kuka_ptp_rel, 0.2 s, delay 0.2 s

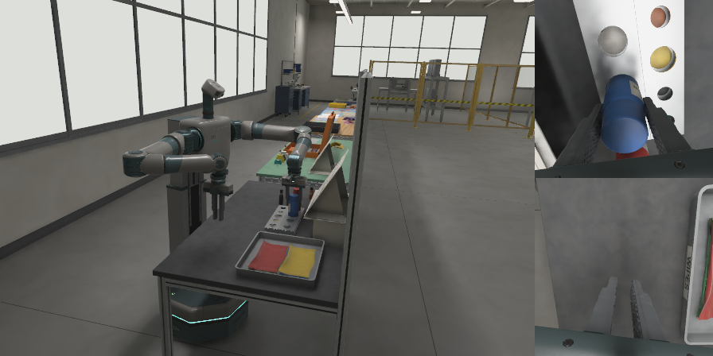R joints 84 79 -85 127 -92 90 -47, 438 -426 158, 0 0 -100, 100 9 0, 20. L joints 91 19 -104 97 -91 87 1, 579 80 93, -4 17 -98, -97 -23 0, 57. Torso joints 736. Base. Camera 1399 -1708 832, -46 84 -29, 87 49 3

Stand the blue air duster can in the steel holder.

R: PTP_REL {A1 0.01, A2 0.02, A3 0.01, A4 0.06, A5 0.00, A6 0.01, A7 0.03}
L: PTP_REL {A1 0.01, A2 0.03, A3 0.01, A4 0.07, A5 -0.01, A6 0.00, A7 0.05}
L: GRIP(70.2)
